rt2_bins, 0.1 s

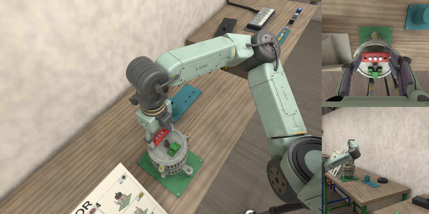R 557 204 203, 0 0 -100, 22 -98 0, 67. Base. Camera 311 326 700, 53 -31 -79, -61 -79 -10

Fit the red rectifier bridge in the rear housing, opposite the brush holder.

0 128 128 124 128 128 128 124 128 128 128
